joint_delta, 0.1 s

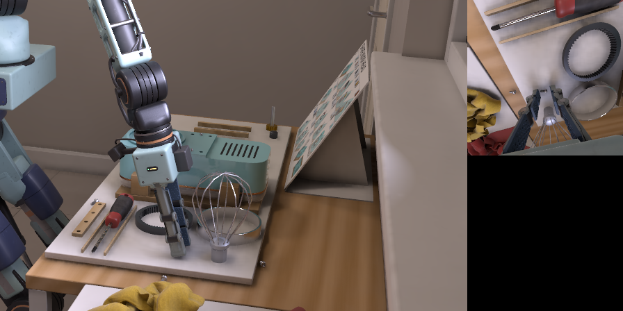R joints 46 52 5 92 14 26 -53, 498 -363 760, 25 0 -97, 4 100 1, 27. Torso joints 327. Base. Camera 687 -1519 1366, -8 93 -35, 99 11 6

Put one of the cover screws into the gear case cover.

R500500500500500500500473 B500500500
